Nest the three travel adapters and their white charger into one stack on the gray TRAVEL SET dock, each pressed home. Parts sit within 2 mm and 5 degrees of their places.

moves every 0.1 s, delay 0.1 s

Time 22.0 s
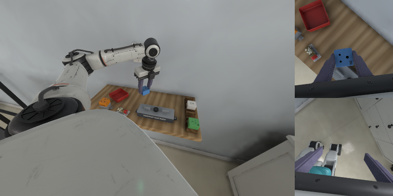C540 R580566216500600500559500419128e579488142 L490591376485597521579499561050e431538347 E555540

L444500495500480500500
L444499495500479500500
L445499495499479500500
L445499495499480501500e468501473
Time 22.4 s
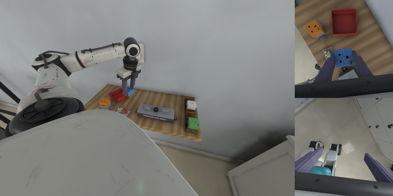C540 R580566216500600500559500419128e579488142 L466591373479597515556499583050e413537336 E555540

L444499495500480501500
L445501495500482501500e471492467
L447503495500486500500e474481465
L454504497500491500500e480477468
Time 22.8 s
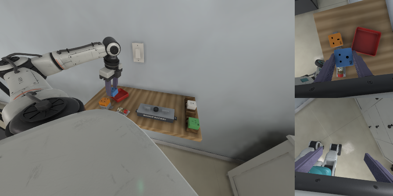C540 R580566216500600500559500419128e579488142 L442591371476597508531500595050e400535323 E555540

L465505498500495501500e487484477
L478507499500497501500e493494487
L488508500e496496492
L495505500e498498496
